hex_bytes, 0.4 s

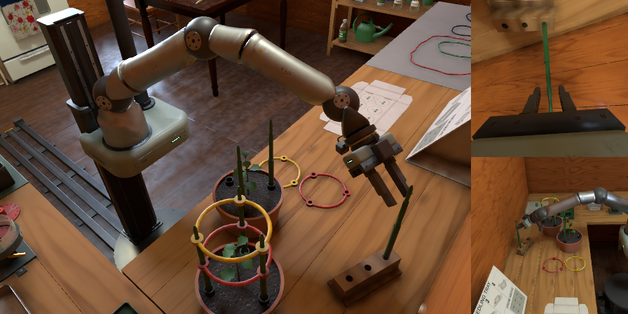R 293 569 500, 44 57 -69, 85 0 53, 36. Base. Camera 815, -5 66 75, 100 7 0

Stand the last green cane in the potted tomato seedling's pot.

7FF7F99AD800800800ACC800800800
